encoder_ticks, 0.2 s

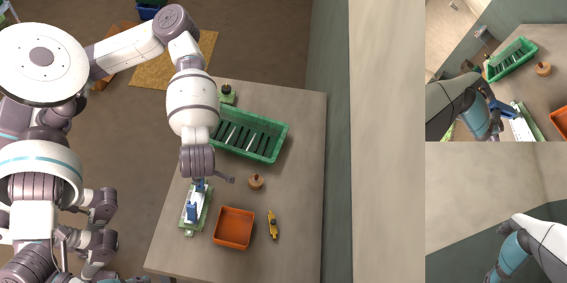R joints 22 53 83 144 56 -95 76, 405 -606 328, 85 5 -53, 27 -90 35, 119, tips 21 -14 152, 30 130 154, 6 130 155. L joints 152 -2 -101 97 116 -114 161, 543 -163 124, -22 5 -98, -32 -95 2, 6, tips 26 -41 134, 27 -79 136, 9 -56 79. Torso joints 286. Base. Camera 488 -842 1122, 10 62 -78, 99 -15 0
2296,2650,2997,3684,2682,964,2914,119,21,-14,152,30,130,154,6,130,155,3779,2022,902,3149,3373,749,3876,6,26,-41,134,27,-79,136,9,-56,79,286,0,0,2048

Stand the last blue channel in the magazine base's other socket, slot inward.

2296,2650,2998,3684,2683,963,2914,119,21,-14,152,30,130,154,6,130,155,3776,2023,906,3152,3367,746,3878,0,29,-62,122,30,-59,125,9,-56,79,285,0,0,2048
